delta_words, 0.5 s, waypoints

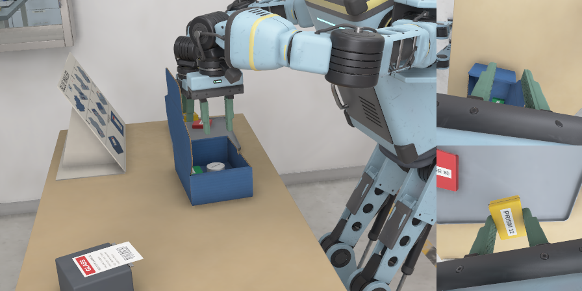R -126 605 1822, -9 100 -3, 35 0 -94, 39. L -23 449 1266, 1 100 0, -97 1 -25, 39. Base. Camera 1487, -2 36 93, 100 5 0

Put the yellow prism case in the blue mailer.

R right 51 up 41 near 181 cw 3 close 6 L right 0 B500500500
